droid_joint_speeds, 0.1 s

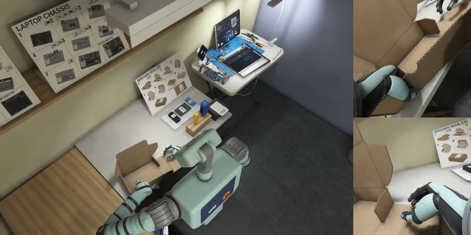R joints -1 29 -26 114 41 -32 68, 403 -91 39, 15 85 -50, 98 -19 -2, 25, tips 13 21 105, 18 58 105, 4 58 105. L joints 35 57 -69 131 40 -87 101, 339 160 13, -11 1 -99, -98 18 11, 0, tips 12 -31 105, 17 -39 104, 2 -40 102. Torso joints 250. Base. Camera -245 435 1597, 43 -40 -81, -68 -74 1

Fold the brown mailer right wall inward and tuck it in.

[-0.61, 0.01, -0.10, 0.45, -0.29, 0.19, -0.20, 0.69, 0.000, 0.000, 0.000, 0.000, 0.000, 0.000, 0.000, 0.000, 0.000, 0.00, -0.01, 0.00, 0.00, 0.01, -0.01, 0.00, 1.00, 0.000, 0.000, 0.000, 0.000, 0.000, 0.000, 0.000, 0.000, 0.000, 0.000, 0.000, 0.000, 0.00]
